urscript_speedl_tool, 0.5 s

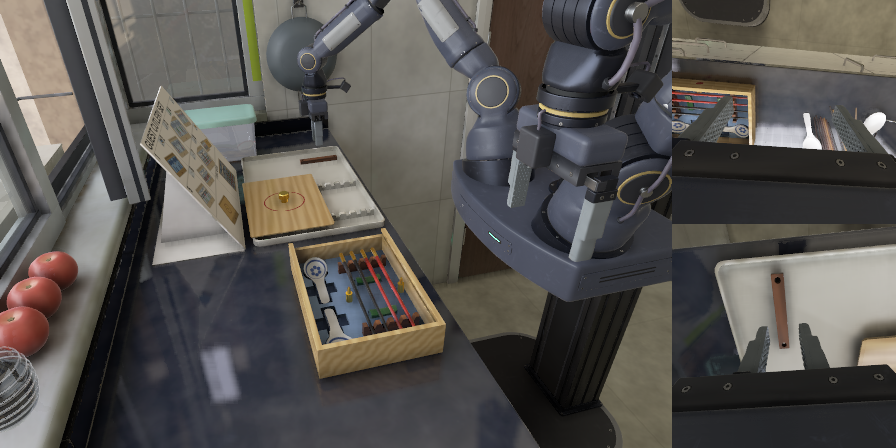R -72 480 1263, 0 100 -1, 23 -1 -97, 32. L 231 281 452, 0 100 0, 23 0 -97, 110. Base. Camera 557, -2 52 85, 100 4 0

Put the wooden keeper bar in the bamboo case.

speedl(in_tool([0.000, -0.007, 0.019, 0.01, 0.02, 0.01]), a=5) # right
rq_move(181) # right
speedl(in_tool([0.000, -0.001, 0.000, 0.00, 0.00, 0.00]), a=5) # left
rq_move(0) # left
set_base([0.000, 0.000, 0.000])
